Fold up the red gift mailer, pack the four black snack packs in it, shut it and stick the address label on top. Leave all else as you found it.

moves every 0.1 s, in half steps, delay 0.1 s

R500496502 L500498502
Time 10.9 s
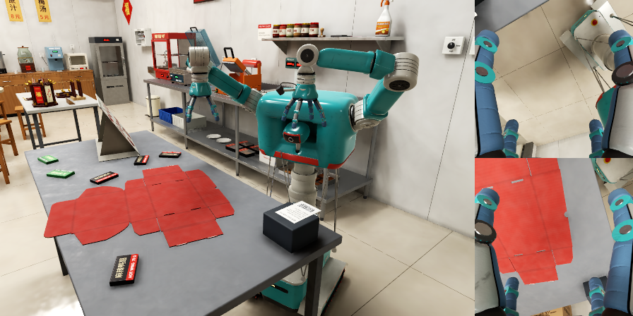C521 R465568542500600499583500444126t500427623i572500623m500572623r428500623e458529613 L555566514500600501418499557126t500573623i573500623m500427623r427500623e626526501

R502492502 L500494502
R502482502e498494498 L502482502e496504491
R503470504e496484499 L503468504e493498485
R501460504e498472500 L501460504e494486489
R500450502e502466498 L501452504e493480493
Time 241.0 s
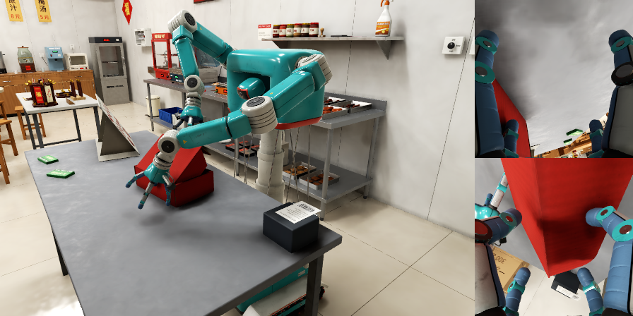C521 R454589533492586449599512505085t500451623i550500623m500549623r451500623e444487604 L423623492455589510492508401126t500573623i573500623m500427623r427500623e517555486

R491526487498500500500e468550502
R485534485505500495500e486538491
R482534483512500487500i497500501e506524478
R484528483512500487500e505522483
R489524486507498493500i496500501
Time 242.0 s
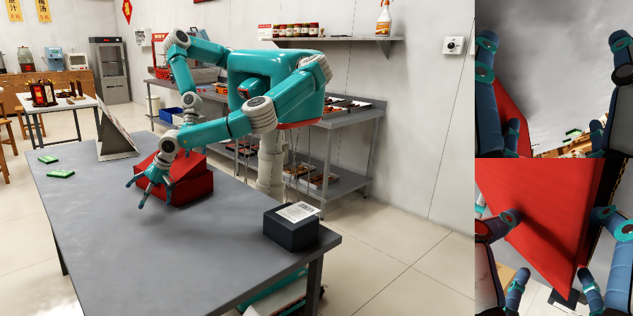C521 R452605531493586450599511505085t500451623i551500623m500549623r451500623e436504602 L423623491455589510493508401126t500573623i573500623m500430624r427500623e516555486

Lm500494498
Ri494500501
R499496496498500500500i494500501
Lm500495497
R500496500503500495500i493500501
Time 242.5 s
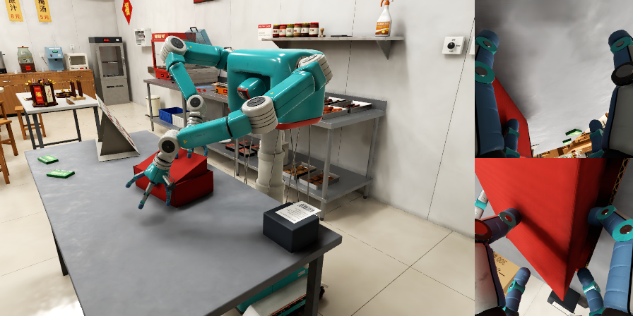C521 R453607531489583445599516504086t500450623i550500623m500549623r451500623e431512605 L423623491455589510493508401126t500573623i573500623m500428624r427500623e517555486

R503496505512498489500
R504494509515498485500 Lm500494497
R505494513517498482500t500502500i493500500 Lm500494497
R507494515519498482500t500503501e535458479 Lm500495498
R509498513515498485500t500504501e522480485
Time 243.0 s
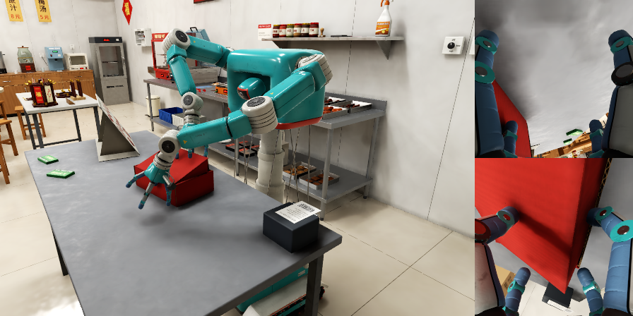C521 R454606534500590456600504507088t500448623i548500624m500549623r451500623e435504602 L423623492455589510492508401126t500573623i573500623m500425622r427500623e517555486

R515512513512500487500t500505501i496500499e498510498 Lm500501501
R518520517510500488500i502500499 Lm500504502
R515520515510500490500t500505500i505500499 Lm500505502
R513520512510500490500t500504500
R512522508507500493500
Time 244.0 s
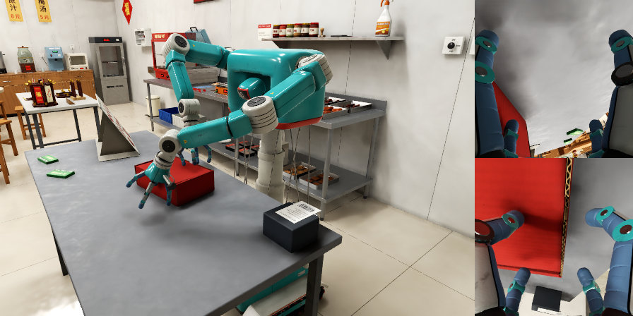C521 R458613538511594467599491507082t500453623i549500623m500549623r451500623e435510601 L423623492455589510492508401126t500573623i573500623m500427623r427500623e517555486

hold
R505508503
R505496505t500498500 L499492496
R507474507t500498501 L495480487
R500442508 L497452476500498500500
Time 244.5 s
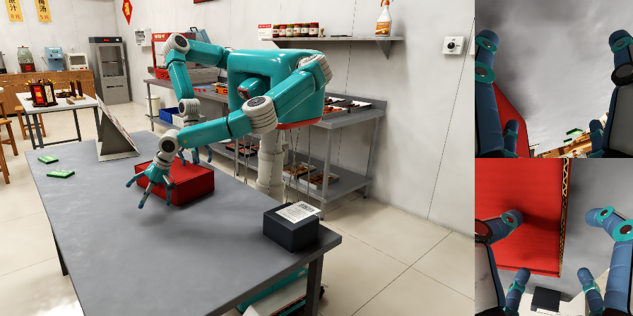C521 R458612538511594468599490507084t500452623i549500623m500549623r451500623e435509601 L423622491455589510492508401126t500573623i573500623m500427623r427500623e517555486

R489414515502500500500 L508416470500496500500
R467414521506500501500t500508500i492500500m500492500r507500500 L519396472508490500500t500492500i492500500m500508500r508500500
R440438524511500504500t500512500i488500500m500488500r512500500 L527402480522478498500t500488500i487500500m500513500r513500500
R413464525515500505500i488500500m500488500 L531414494540466494500t500489500i488500500m500512500r512500500
R399478524515502505500t500512500i488500500m500488500r512500500 L540424504556456493500t500491500i489500500m500511500r511500500
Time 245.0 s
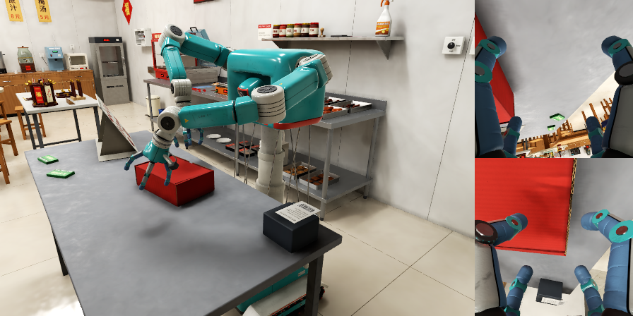C521 R448594543510596473599491506069t500459624i542500623m500542623r458500623e429500613 L426600484454588515505519402114t500564624i563500623m500437623r437500623e522545477

R395484525515502505500t500503500i497500500m500497500r503500500 L545432511566450493500t500494500i489500500m500511500r512500500
R395486527516500507500t500508498i490500498m500490498r511500498 L548432515570448492500t500495500i488500500m500512500r512500500e562498465
R393484527516500507500t500503500i496500500m500496500r505500500 L555440511568450493500t500495500i489500500m500511500r511500500e575502465
R391484528516502507500t500507498i491500498m500492498r509500498 L570456504564452493500t500493500i489500500m500512500r512500500e593508463
R391486526516502507500t500501501i500500501m500500501r500500501 L589474497560456492500t500492500i488500500m500512500r512500500
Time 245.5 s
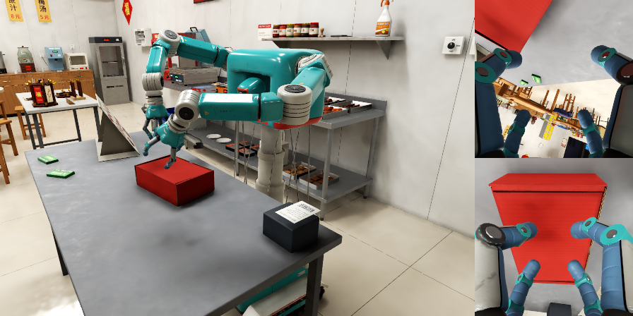C521 R418591551505599488600496504049t500469623i531500622m500531622r469500623e423504621 L440582488447573542547567443089t500554624i548500623m500452623r452500623e538543467

R393486525518500507500 L606486491554460493500t500491500i488500500m500512500r512500500
R416486521516500507500t500498501i502500501r498500501 L616496487550462494500t500491500i488500500m500512500r512500500
R460492512 L620500486550464494500t500492500i488500500m500512500r512500500
L620500486550464496500t500489500i489500500m500511500r511500500
L620500486548464495500t500488500i494500500m500506500r506500500e634482518
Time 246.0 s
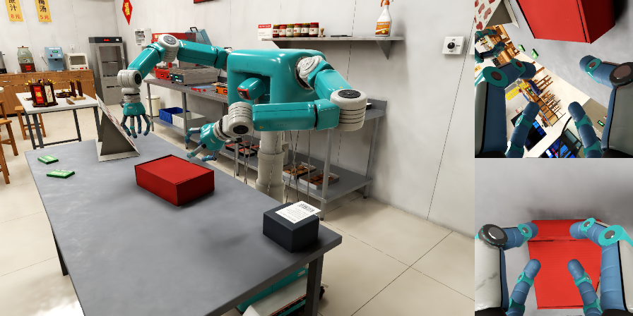C521 R398588556500600500600500503048t500469623i530500623m500531623r470500623e422510620 L469580484433553552563578502059t500541624i531500623m500469623r469500623e574546461

L614500488546464495500t500487500i495500500m500504500r504500500
L604500489542468496500t500497499i495500499m500504499r504500499e606470532
L596502491540472494500t500497500i498500500m500501500r501500500e593468535
L584500491536474495500t500496499i496500499m500504499r504500499e578472535
L576500493532476498500t500489497i489500496m500512496r512500496e569484537
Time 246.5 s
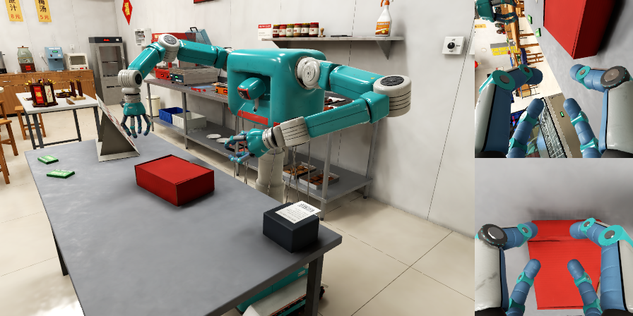C521 R398588556500600500600500503049t500469623i530500623m500531623r470500623e422509620 L497580481420537546558563551042t500530623i524500623m500475623r475500623e606538469

L574502493532478498500t500496500i501500500m500499500r499500500e568504544
L578502493532476496500m500497501e574516555
L584500491534474495500e581524568
L588498493536472497500e581526578
L600500490542468496500e582534596
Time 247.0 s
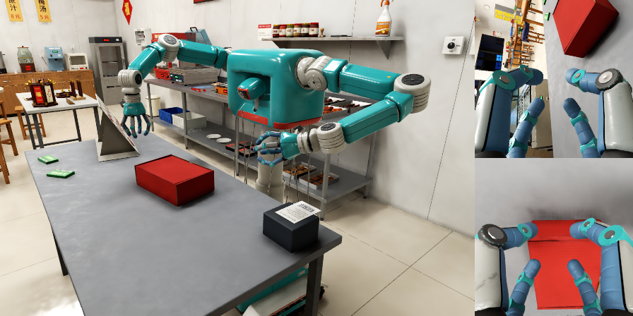C521 R398588556500600500600500503049t500469623i530500623m500531623r470500623e422509620 L518580478411527536545541580036t500525623i524500623m500476623r476500623e626539482

L610500488546464495500e582536614
L611510486550462494500e569538619
L605522485554460493500e551534612
L590548482556456493500e531548604
L573574479560454492500e511562587
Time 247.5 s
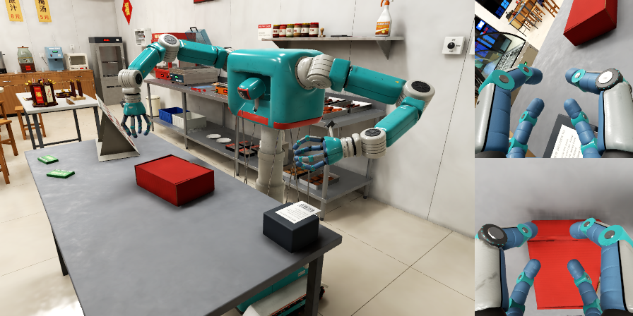C521 R398588556500600500600500503049t500469623i530500623m500531623r470500623e422509620 L547584473403521513513496599036t500525623i525500623m500475623r475500623e646547512

L563590477562452492500e496566572
L558594476564452491500e491560565
L558592476564450491500e485554556
L556590476562452492500e483546546
L540560484542468494500e489528527
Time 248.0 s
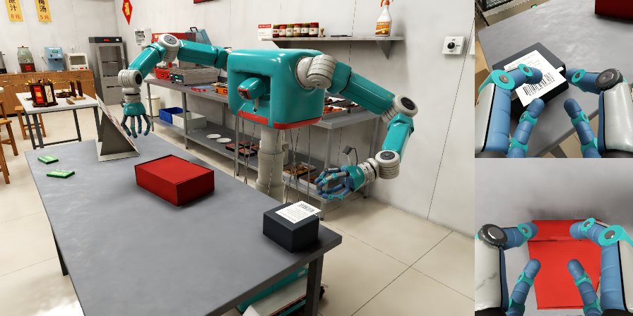C521 R398588556500600500600500503049t500469623i530500623m500531623r470500623e422509620 L564609465406530483469442575036t500525623i525500623m500475623r475500623e646564532

R500498500 L515522493516488497500
hold
L500496502500500500500
L498498502
L480504492
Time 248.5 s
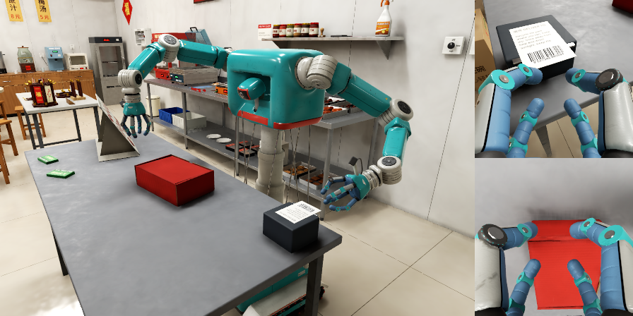C521 R398588556500600500600500503049t500469623i530500623m500531623r470500623e422509620 L568615464408534479461434564036t500525623i525500623m500475623r475500623e644568536

L455514478500502500500
L451514477
L462508485
L480502494
hold
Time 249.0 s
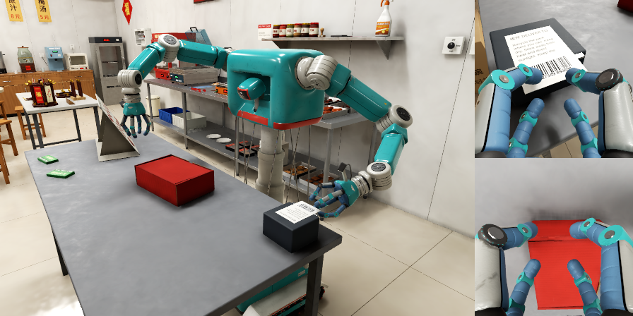C521 R398588556500600500600500503049t500469623i530500623m500531623r470500623e422509620 L558618460408534480461433564036t500525623i525500623m500475623r475500623e641572529

hold
L490496500
L481496498
L477498496
L479498496
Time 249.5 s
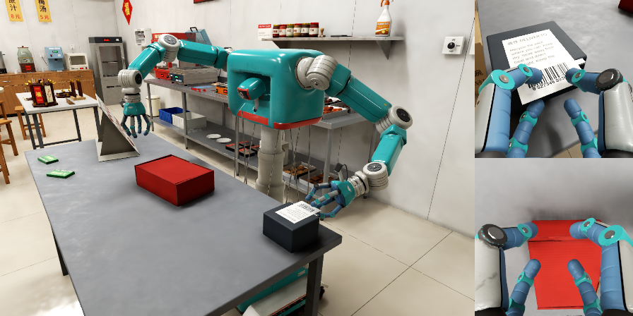C521 R398588556500600500600500503049t500469623i530500623m500531623r470500623e422509620 L555618459408534479461434564036t500525623i525500623m500475623r475500623e640572527

L487498498
hold
hold
Lt500495500i496500500m500504500r504500500
Li495500500m500505500r505500500
Lt500495500m500505500
